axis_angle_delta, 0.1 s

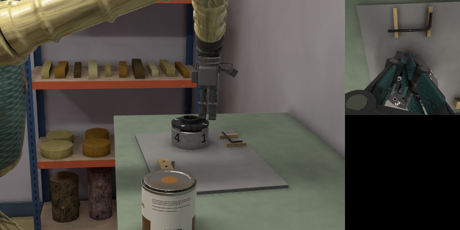R 710 92 96, 1 0 -100, -33 -95 0, 9. Base. Camera 300 -1291 517, 21 94 -29, 98 -21 2

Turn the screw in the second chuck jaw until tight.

position: 0.0 0.2 0.1; rotation: -0.03 0.02 1.00 5.8; gripper: 2.3
base: 0.0 0.0 0.0
